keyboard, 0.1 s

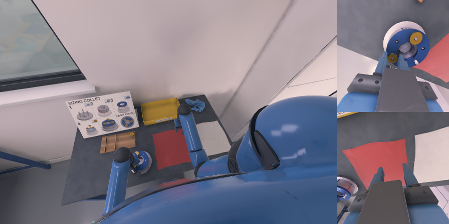R 86 759 396, -1 100 0, 97 1 24, 54. L -210 792 165, 0 100 1, 85 -1 52, 32. Base. Camera 876, 0 81 58, 100 0 0

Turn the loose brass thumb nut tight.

L> w1 x4
